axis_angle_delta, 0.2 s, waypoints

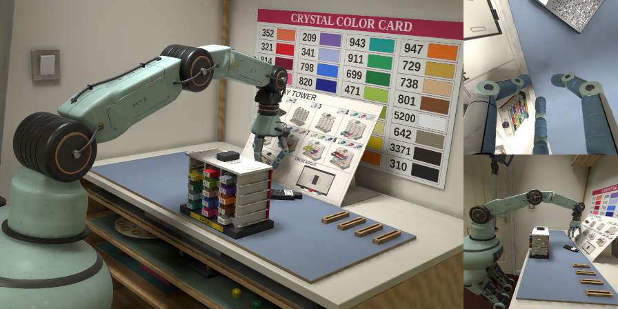R 663 119 68, 1 0 -100, -76 64 -1, 37, tips 0 -26 146, 23 13 147, -23 13 146. Base. Camera -477 -1025 527, 64 72 -26, 76 -65 5

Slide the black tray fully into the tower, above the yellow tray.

position: 0.0 0.0 0.0; gripper: 3.7; thumb: 0.0 0.0 0.0; index: 0.0 0.0 0.0; middle: 0.0 0.0 0.0
base: 0.1 -3.2 0.0
